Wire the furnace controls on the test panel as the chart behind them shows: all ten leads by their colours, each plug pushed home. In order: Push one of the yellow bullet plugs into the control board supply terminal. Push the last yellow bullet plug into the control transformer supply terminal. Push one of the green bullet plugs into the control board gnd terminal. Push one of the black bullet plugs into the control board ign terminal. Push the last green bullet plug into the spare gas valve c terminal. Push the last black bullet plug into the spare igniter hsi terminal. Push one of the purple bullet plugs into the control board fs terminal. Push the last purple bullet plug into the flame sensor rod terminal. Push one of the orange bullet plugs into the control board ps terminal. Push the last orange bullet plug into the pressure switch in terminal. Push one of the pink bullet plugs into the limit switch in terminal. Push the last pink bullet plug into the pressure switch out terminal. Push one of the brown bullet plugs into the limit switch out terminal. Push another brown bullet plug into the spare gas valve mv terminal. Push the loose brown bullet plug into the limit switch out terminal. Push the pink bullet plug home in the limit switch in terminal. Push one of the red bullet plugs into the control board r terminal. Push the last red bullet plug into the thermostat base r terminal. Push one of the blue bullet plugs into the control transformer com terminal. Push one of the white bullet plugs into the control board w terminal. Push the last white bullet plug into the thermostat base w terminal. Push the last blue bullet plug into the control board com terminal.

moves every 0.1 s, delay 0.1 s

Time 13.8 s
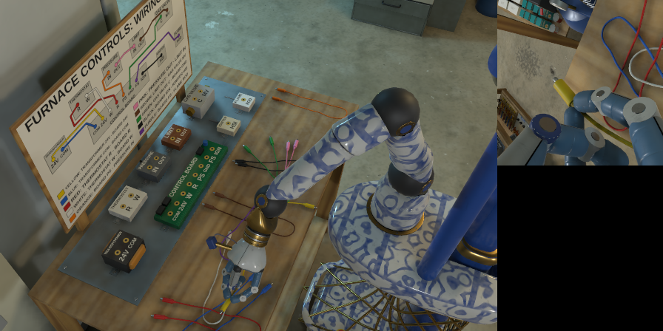C550 R493766371465574443539567563014t500528602i508498642m492498642e574666424

hold
hold
hold
hold
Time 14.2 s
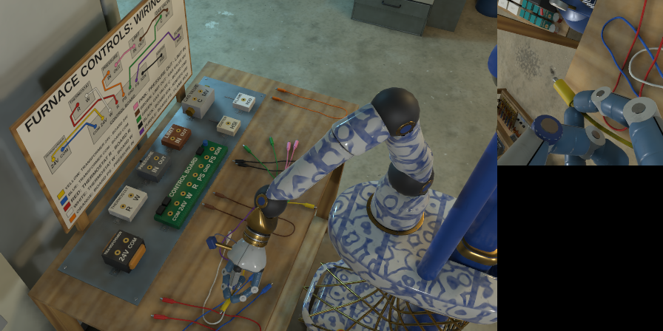C550 R493766371465574443539567563014t500528602i508498642m492498642e574666424

hold
hold
hold
hold
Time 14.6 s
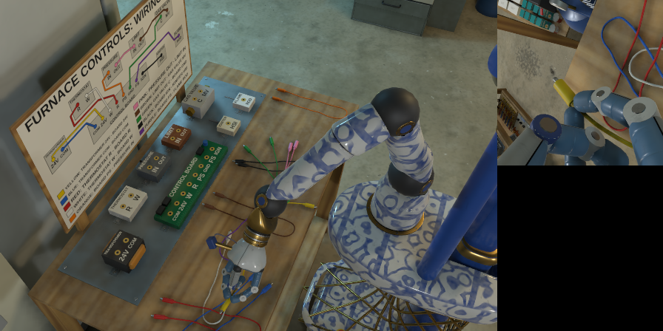C550 R493766371465574443539567563014t500528602i508498642m492498642e574666424

hold
hold
hold
hold
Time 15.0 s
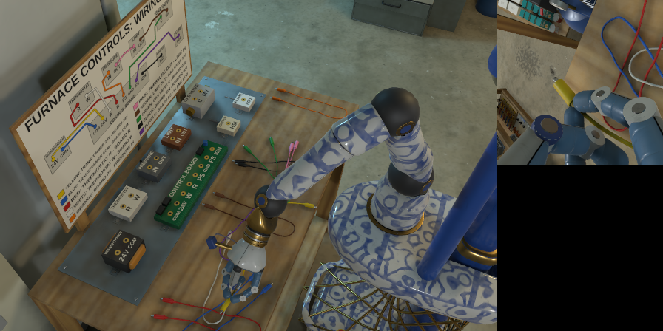C550 R493766371465574443539567563014t500528602i508498642m492498642e574666424

R499492495
R497483489
R495473481
R493466476500501500500
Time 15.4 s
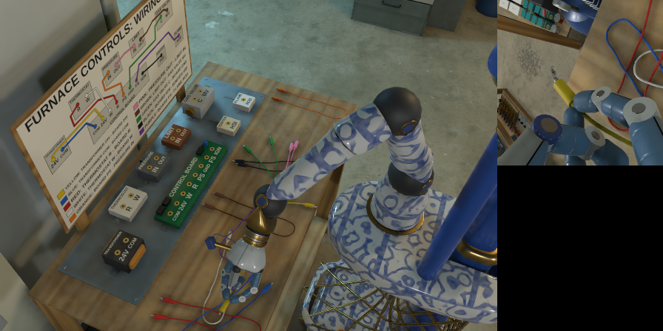C550 R492763369465574443539567563014t500528602i508498642m492498642e575666424

R492461473
R492458471
R492458471500501500500
R492458471
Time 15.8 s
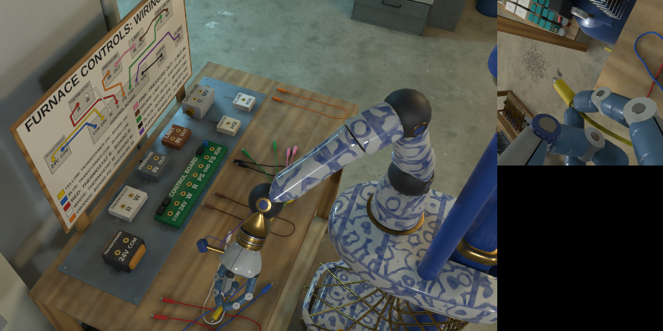C550 R489747357465575443540567563014t500528602i508498642m492498642e579665421

R492458470500501501500
R492459471499502501500
R493464474e499507483
R494468478
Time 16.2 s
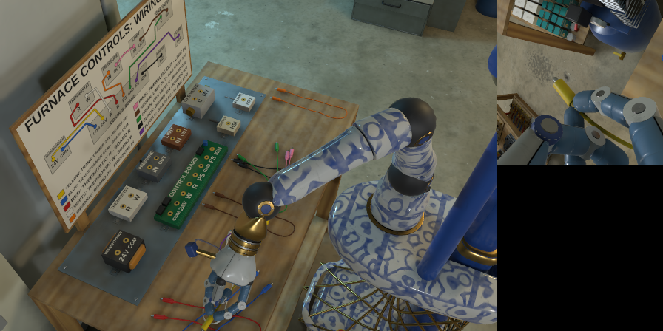C550 R486729345463575444541567562014t500528602i508498642m492498642e580667416

R495476483500500500500
R496484489
R498492494
hold
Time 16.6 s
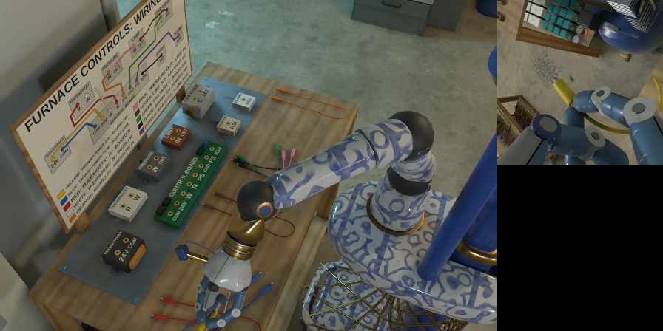C550 R483718337463575445541566562014t500528602i508498642m492498642e578670410

hold
hold
hold
hold
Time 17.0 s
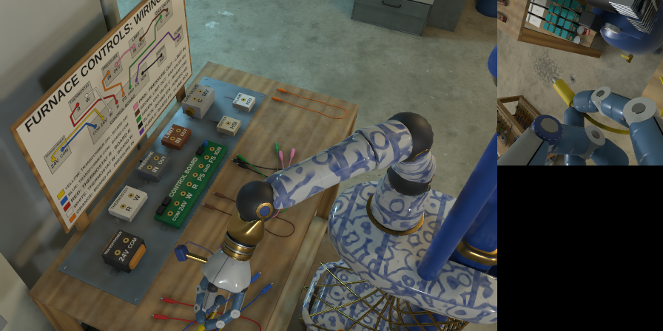C550 R483718337463574444541567562014t500528602i508498642m492498642e578670410

hold
hold
hold
hold
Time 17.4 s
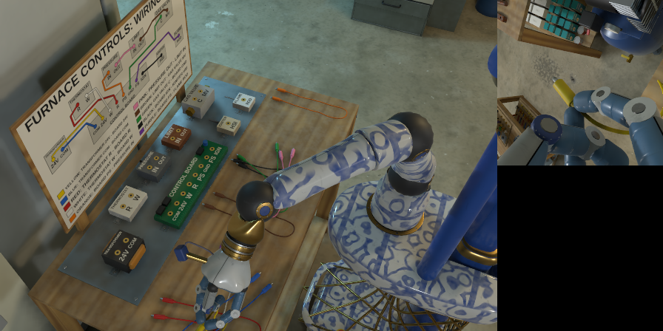C550 R483718337463574444541567562014t500528602i508498642m492498642e578670410

hold
hold
R500499502
R496497508
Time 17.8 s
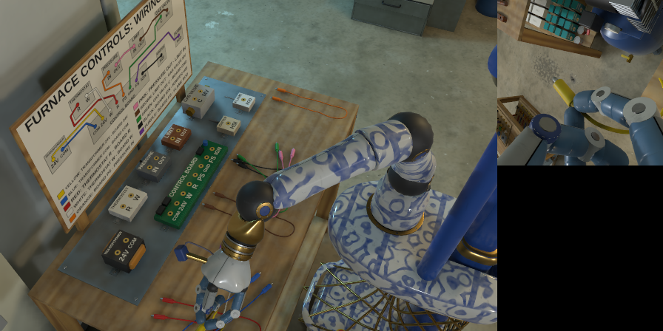C550 R483718337463574444541567562014t500528602i508498642m492498642e578670410

R491495515500501500500
R485492525500503500500
R481490534500506500500
R478488541501510500500
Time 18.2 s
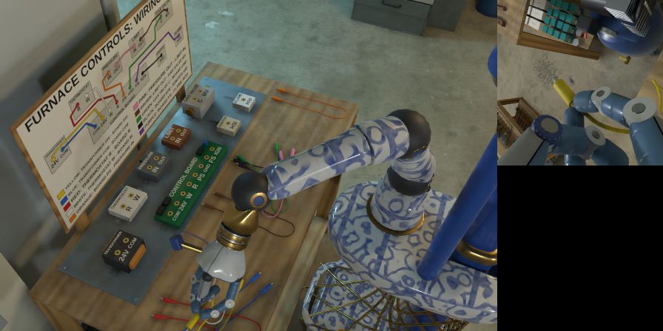C550 R480716343462574445542567561014t500528602i508498642m492498642e577669412

R477488545501513500500
R478489547501515500500
R479489548501516500500
R480490549501516501500
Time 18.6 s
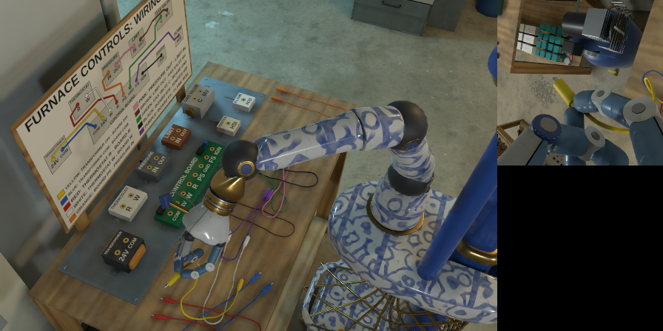C550 R470711362453575453553566553014t500528602i508498642m492498642e576668416

R482491550501516502500
R484492550500516502500
R486493551500515502500
R488494552500515503500
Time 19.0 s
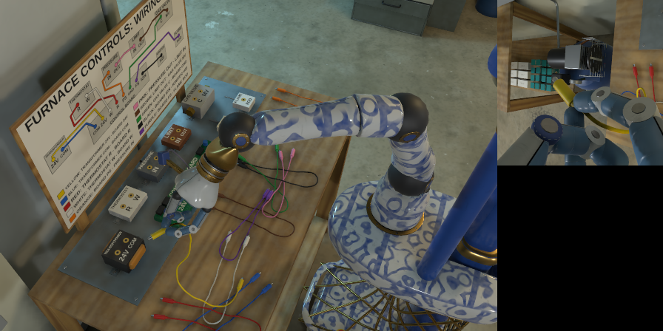C550 R461707384442574465562567540014t500528602i508498642m492498642e577666420

R491496553500516503500
R495498553500516503500
R498500552499515504500
R501502553499515504500
